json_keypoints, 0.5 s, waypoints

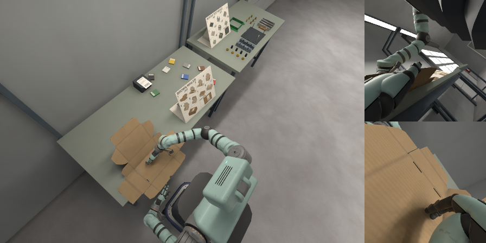R 488 -19 792, 15 2 -99, 10 99 3, 81, tips 12 -12 103, 18 89 104, 3 89 105. L 286 81 680, 21 -77 -61, -16 59 -79, 25, tips 47 -87 62, 22 -121 81, 4 -129 86. Base. Camera 203 233 2045, 22 -44 -87, -78 -61 11
{"right": {"points": [470.9, -21.7, 910.8, 483.6, -69.5, 790.4, 493.3, 30.6, 793.8], "thumb": [12.1, -12.2, 102.5], "index": [18.0, 89.2, 104.2], "middle": [3.4, 89.4, 105.4]}, "left": {"points": [260.8, 173.0, 753.2, 282.4, 94.3, 662.4, 289.6, 67.7, 698.4], "thumb": [46.7, -87.0, 62.1], "index": [22.2, -120.9, 81.3], "middle": [3.7, -129.0, 85.6]}, "base": [0.0, 0.0, 0.000]}

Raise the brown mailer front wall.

{"right": {"points": [471.3, -24.7, 902.2, 483.9, -71.8, 781.5, 493.5, 28.3, 785.4], "thumb": [12.8, -10.3, 103.8], "index": [18.0, 89.4, 104.5], "middle": [3.5, 89.1, 104.8]}, "left": {"points": [279.6, 155.1, 756.9, 300.0, 77.4, 664.9, 307.0, 50.0, 701.0], "index": [22.2, -120.4, 82.1], "middle": [3.7, -128.5, 86.0]}}
